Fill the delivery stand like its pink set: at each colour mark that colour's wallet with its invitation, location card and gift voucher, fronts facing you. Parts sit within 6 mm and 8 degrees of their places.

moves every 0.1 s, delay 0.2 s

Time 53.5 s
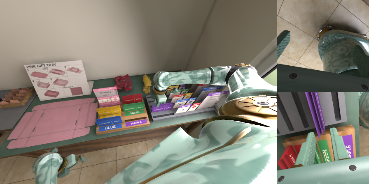C548 R533630339499600501519501402027e600557321 L405677258500600500585500553110e443617196 E468548

R519506506
R509506502
R503503501
hold
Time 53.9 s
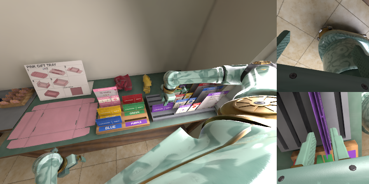C548 R545632342499600500519501402027e608551316 L405677258500600500585500553110e443617196 E468548

hold
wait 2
R500507499
R500515499
R500523500
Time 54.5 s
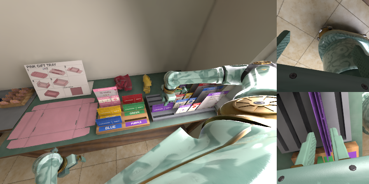C548 R545632342499600500519501402027e608551315 L406677258500600500585500553110e443617196 E468548

R500527500
R500524500
R500518500
R500511499
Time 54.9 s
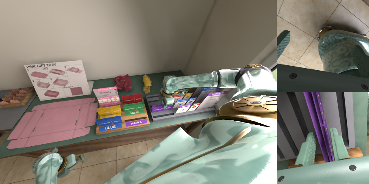C548 R545642342499600500518500402027e606555316 L406677258500600500585500553110e443617196 E468548

R500506500
R500502500
hold
R500500499500500500497
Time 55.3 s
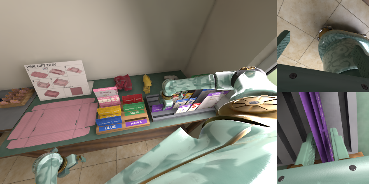C548 R545647342499600500518500402027e605558317 L405677258500600500585500553110e443617196 E468548

hold
R500500500500500500497
R500500500
R500500500500500500497
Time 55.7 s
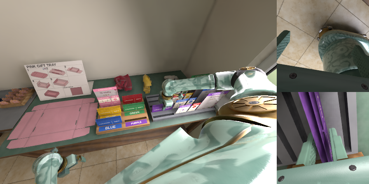C548 R545647342499600500518500402021e605558317 L406677258500600500585500553110e443617196 E468548

hold
R500500500500500500497
hold
R500500500500500500497
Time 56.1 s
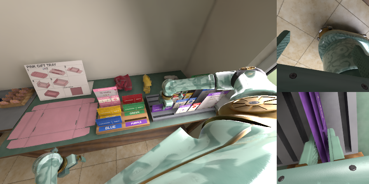C548 R545647342499600500519500402015e605558317 L405677258500600500585500553110e443617196 E468548

hold
R500500499500500500497
hold
R500498500
R500489500
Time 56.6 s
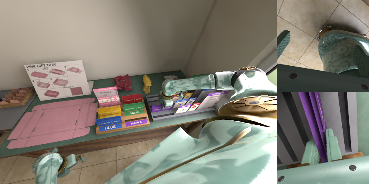C548 R545646342499600500519500402013e605558317 L405677258500600500585500553110e443617196 E468548

R500479500
R499475499
R495477498
R480483494501500500500
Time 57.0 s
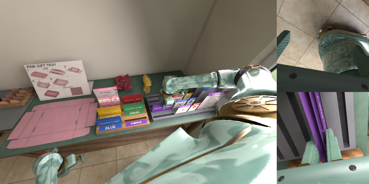C548 R545640342499600500518500402013e606556316 L405677258500600500585500553110e443617196 E468548

R466488491502500500500
R454493489504500500500
R449496487506500499500
R449498483508500499500
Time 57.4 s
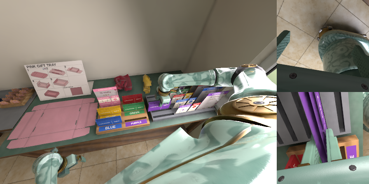C548 R537634340499600502519502402013e604556319 L405677258500600500585500553110e443617196 E468548

R451500479509500500500
R453500475509500500500
R456501472508500500500
R461502474506500500500
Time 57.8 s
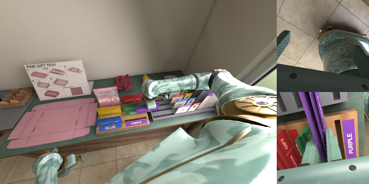C548 R514633332500599514518514403013e588567326 L406677258500600500585500553110e443617196 E468548

R467504477504500500500
R478506485
R488507492
R496506497
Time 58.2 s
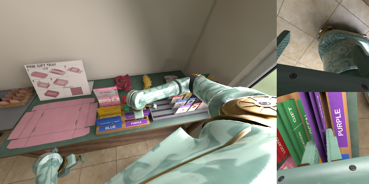C548 R500634322501598522518521404013e569575329 L406677258500600500585500553110e443617196 E468548

R499503499
hold
hold
R500505500
R500510500
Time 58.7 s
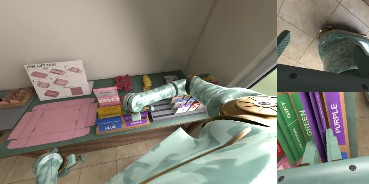C548 R496636320500598522518522404013e566577329 L406677258500600500585500553110e443617196 E468548

R501510499499500500500
R501507499
R500504498
R499503498
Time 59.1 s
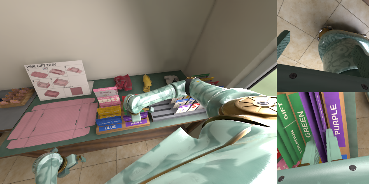C548 R496639320500598521518521404013e566579328 L406677258500600500585500553110e443617196 E468548

R498503500497500499500
R498505502493500499500
R499507505491500501500
R501508506490500502500
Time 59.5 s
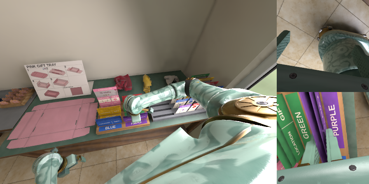C548 R496640320501598520518519404013e565579328 L406677258500600500585500553110e443617196 E468548

R501509505490500501500
R501509505492500501500
R500507504495500501500
R501505502497500501500
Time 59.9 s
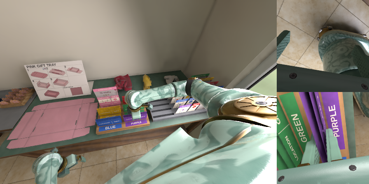C548 R496644322500600505518505402013e567579328 L405677258500600500585500553110e443617196 E468548

hold
R500501500500500500500
hold
hold
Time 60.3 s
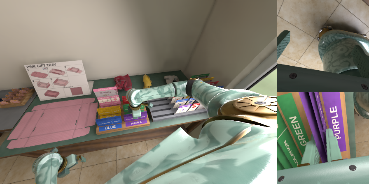C548 R496646323499600500519500402013e569579327 L405677258500600500585500553110e443617196 E468548

R500501500500500500514
hold
hold
hold
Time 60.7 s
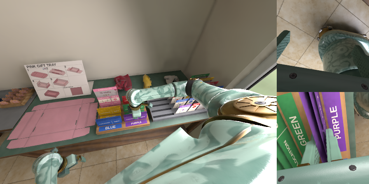C548 R496646323499600500519500402013e568579327 L406677258500600500585500553110e443617196 E468548

R500498499
R501488500
R501477500
R500471500
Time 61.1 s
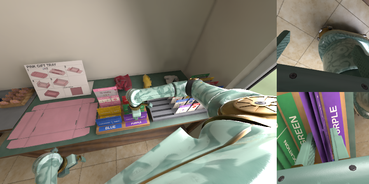C548 R496646323499600499519500402027e568579327 L406677258500600500585500553110e443617196 E468548

R503472501500500500497
R513478505
R525484511500500499497
R538489516
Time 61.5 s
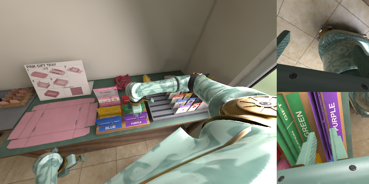C548 R497634324499600500519500402024e570574330 L406678258500600500585500553110e443617196 E468548

R546491520499500500497
R551492522
R551493523
R551494522
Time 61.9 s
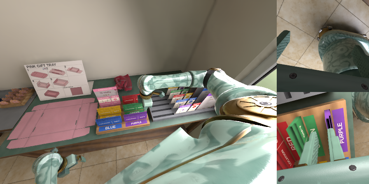C548 R514629331499600499519499402018e584566328 L406677258500600500585500553110e443617196 E468548

R551494522
R550494522
R551495523501500500497
R550495523
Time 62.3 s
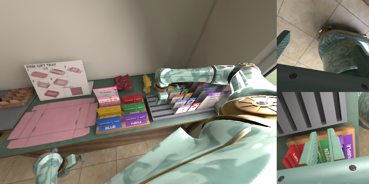C548 R532626340499600499519499402018e601556321 L405677258500600500585500553110e443617196 E468548

R550496522
R550496522
R549497522501500499500
R545498520
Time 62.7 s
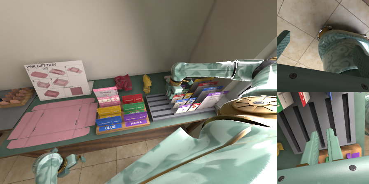C548 R557624351499600500519500402015e612546312 L405677258500600500585500553110e443617196 E468548

R539500517
R526503511
R514505506
R506504503
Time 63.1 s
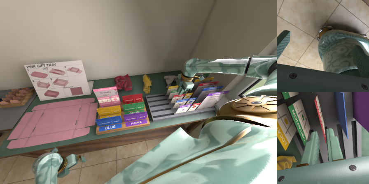C548 R573624358499600500519500402015e616540307 L405677258500600500585500553110e443617196 E468548

hold
hold
hold
hold
R500507499
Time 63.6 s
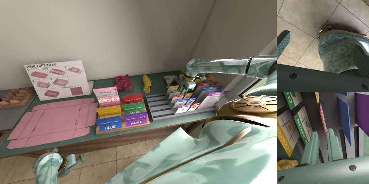C548 R577625360500600501519501402015e617539307 L405677258500600500585500553110e443617196 E468548

R500513499
R500516500
R500516500
R500512500
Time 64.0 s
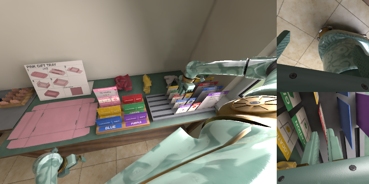C548 R577628360500600501519501402015e616540307 L406677258500600500585500553110e443617196 E468548

R500507500
hold
R500501499
hold
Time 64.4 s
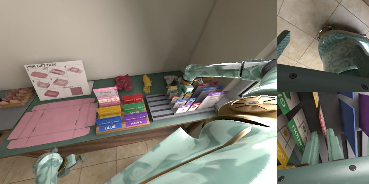C548 R577633360500600501519501402015e615543308 L405677258500600500585500553110e443617196 E468548

R500500500500500500485
R500500500
hold
hold
R500494499
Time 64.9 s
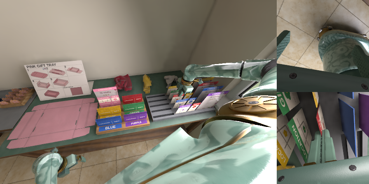C548 R577633360500600501519501402000e615543309 L405677258500600500585500553110e443617196 E468548

R500483499
R498471500
R494464500
R483465500
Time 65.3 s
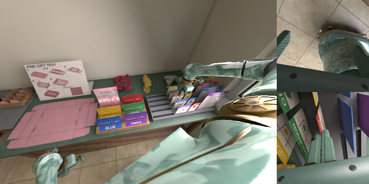C548 R577630359500600501519501402000e616541308 L405677258500600500585500553110e443617196 E468548

R468470499
R456476499
R451482500
R449486500
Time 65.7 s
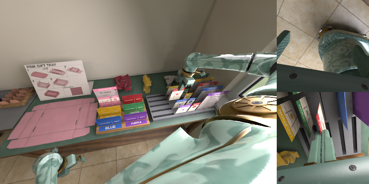C548 R569615360500600501519501402000e616539307 L405677258500600500585500553110e443617196 E468548

R449489500e474519526
R448491499
R448492499
R448494499500500499500
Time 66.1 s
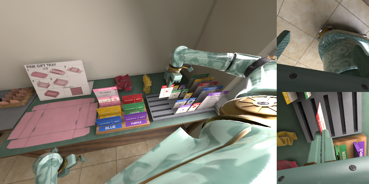C548 R548608359500600501519501402000e607547317 L405677258500600500585500553110e443617196 E468548

R449494500500500498500
R448495499501500497500
R448495500501500496500
R449495500501500495500
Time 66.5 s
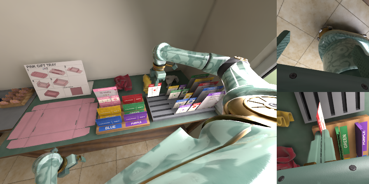C548 R526605359502600501519500402000e592554328 L406677258500600500585500553110e443617196 E468548

R449495500501500495500
R449495499502500495500
R448496499502500495500
R453497499501500497500
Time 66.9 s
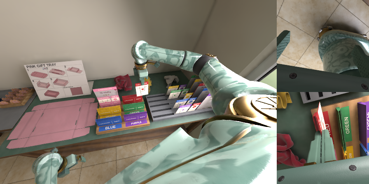C548 R505603359509600502519500402000e569555337 L406677258500600500585500553110e443617196 E468548

R458499499500500498500
R469501500
R481504500
R491505500501500501500
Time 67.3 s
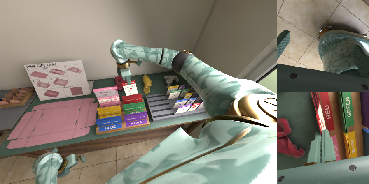C548 R484601359515599503519500402000e547552339 L406677258500600500585500553110e443617196 E468548

hold
R500501500
hold
hold
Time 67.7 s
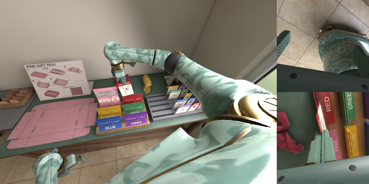C548 R479603359515599503519501402000e541553338 L406677258500600500585500553110e443617196 E468548

R501508500
R501515500
R500518500
R499516500
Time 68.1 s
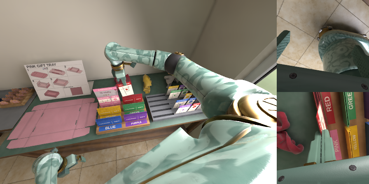C548 R479605359515599503519501402000e541554338 L406677258500600500585500553110e443617196 E468548

R500513502
R500511504
R499510503
R499509500
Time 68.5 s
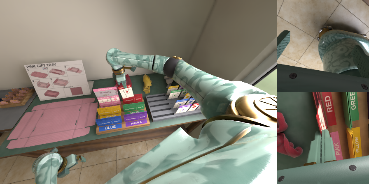C548 R479611360514599503518501402000e541558337 L406677258500600500585500553110e443617196 E468548

R497507499
R496507499
R497507499
R501508499500500502500
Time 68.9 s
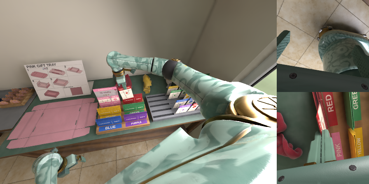C548 R478614360514599503519501402000e540560336 L406677258500600500585500553110e443617196 E468548

R507514500499500506500
R512521501498500510500
R512527501498500511500
R509529500499500508500
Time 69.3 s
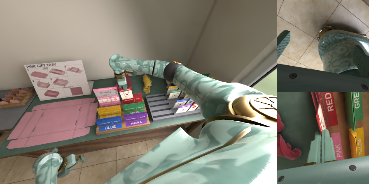C548 R479620360509600502519501402000e542563336 L406677258500600500585500553110e443617196 E468548

R504524500499500504500
R501516500
R500508500
hold
